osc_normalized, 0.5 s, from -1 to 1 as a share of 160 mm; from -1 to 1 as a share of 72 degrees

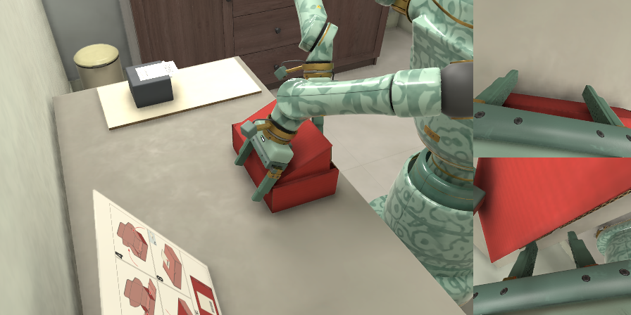R 523 4 95, 16 45 -88, -38 -79 -48, 50. L 713 52 53, 48 -6 -88, -3 -100 5, 104. Base. Camera 952 689 703, -24 -72 -66, -94 34 -3

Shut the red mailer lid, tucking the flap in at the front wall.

[-0.030, 0.002, -0.089, -0.029, -0.058, -0.004, 0.10, 0.020, 0.004, 0.025, 0.001, -0.112, 0.002, -0.89, 0.000, 0.000, 0.000]
